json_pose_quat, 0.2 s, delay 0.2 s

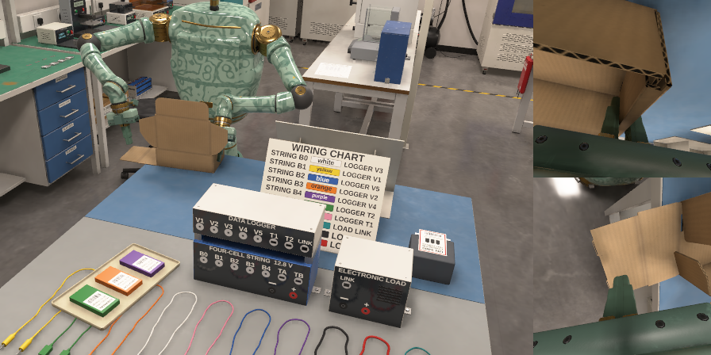R 470 -190 57, 8 25 -97, -10 97 24, 0. L 455 167 44, 58 5 -81, -10 100 0, 9. Base. Camera 2103 803 893, -86 -23 -46, -28 96 5
{"right": {"position": [0.470, -0.190, 0.057], "rotation": [0.048, -0.044, 0.990, 0.123], "gripper": 0.000}, "left": {"position": [0.455, 0.167, 0.044], "rotation": [0.305, -0.047, 0.951, 0.014], "gripper": 0.009}, "base": [0.000, 0.000, 0.000]}

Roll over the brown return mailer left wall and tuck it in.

{"right": {"position": [0.470, -0.156, 0.060], "rotation": [0.084, -0.020, 0.961, 0.261]}, "left": {"rotation": [0.305, -0.046, 0.951, 0.015], "gripper": 0.000}}
